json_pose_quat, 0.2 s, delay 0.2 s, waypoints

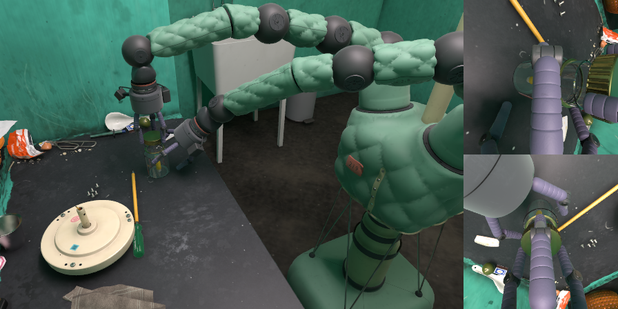R 736 -285 934, 0 0 -100, 33 95 0, 56. L 719 -279 853, 69 -27 -67, 62 -24 74, 102. Camera 847 520 1452, -33 -73 -60, -91 41 0
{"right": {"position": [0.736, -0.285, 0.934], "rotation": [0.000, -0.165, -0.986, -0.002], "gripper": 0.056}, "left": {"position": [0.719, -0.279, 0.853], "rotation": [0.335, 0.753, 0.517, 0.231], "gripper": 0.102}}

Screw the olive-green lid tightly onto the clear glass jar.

{"right": {"position": [0.737, -0.285, 0.926], "rotation": [0.000, -0.168, -0.986, -0.002], "gripper": 0.047}, "left": {"position": [0.719, -0.278, 0.852]}}
